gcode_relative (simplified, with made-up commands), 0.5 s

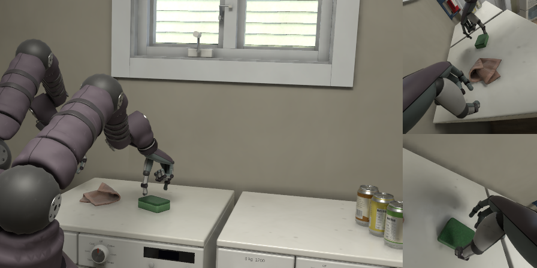R 605 348 67, 0 0 -100, 96 29 0, 53, tips 15 -6 140, 15 90 141, 6 35 80, -9 32 70, -22 32 63. L 409 620 94, 0 0 -100, -87 50 0, 15, tips 15 -20 139, 15 -64 140, 7 -35 80, -9 -32 70, -22 -32 63. Camera -119 -981 467, 56 82 -14, 83 -56 4

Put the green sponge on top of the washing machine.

T1 G91 G1 X-3.7 Y-0.9 Z-36.6 A0.0 B0.0 C0.0 S48.2
T1 M100 (thumb) 0.0 5.2 0.0
T1 M100 (index) -0.1 -6.1 0.4
T2 G91 G1 X0.0 Y0.0 Z0.0 A0.0 B0.0 C0.0 S14.7
